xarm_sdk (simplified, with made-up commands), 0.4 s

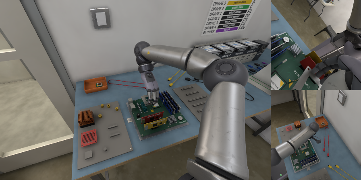R 414 -294 93, 0 1 -100, -98 20 1, 45, tips 12 11 104, 17 67 105, 3 70 105, -11 62 102. Base. Head -30 42. Camera 123 -44 476, 64 -37 -67, -50 -87 0
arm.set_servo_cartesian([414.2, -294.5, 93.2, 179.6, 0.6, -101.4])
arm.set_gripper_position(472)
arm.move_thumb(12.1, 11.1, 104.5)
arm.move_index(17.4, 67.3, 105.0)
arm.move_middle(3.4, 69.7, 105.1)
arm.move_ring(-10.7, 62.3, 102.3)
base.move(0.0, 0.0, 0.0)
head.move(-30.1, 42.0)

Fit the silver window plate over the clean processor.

arm.set_servo_cartesian([419.3, -339.7, 88.7, 179.9, 0.0, -101.4])
arm.set_gripper_position(318)
arm.move_thumb(13.4, 25.4, 102.6)
arm.move_index(17.3, 59.5, 104.3)
arm.move_middle(3.4, 64.9, 104.4)
arm.move_ring(-10.8, 61.8, 102.2)
base.move(-0.1, -0.1, 0.0)
head.move(-30.2, 42.0)
